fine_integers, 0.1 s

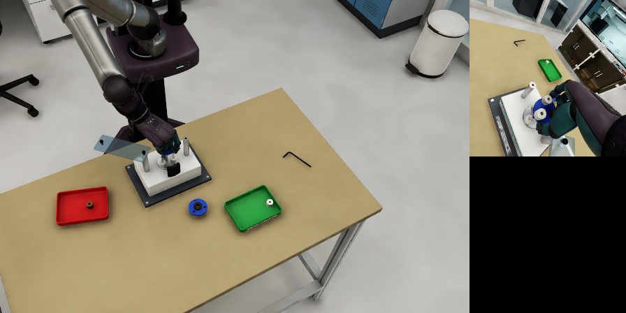R 512 -95 149, -4 4 -100, 77 64 0, 34, tips 15 13 124, 15 79 125, 7 45 63, -10 43 56, -22 42 51. Base. Camera 1347 -325 1255, -52 29 -80, 43 90 5
51198,-9548,14907,-13137,-27924,-352,3416,1504,1298,12432,1513,7945,12545,671,4483,6307,-1012,4337,5557,-2185,4161,5083,0,0,0

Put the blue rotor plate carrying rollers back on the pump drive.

51214,-9625,14740,-13130,-27932,-339,1928,1605,3237,12137,1699,5950,12239,672,4492,6309,-1025,4367,5529,-2121,4095,5099,-5,10,0
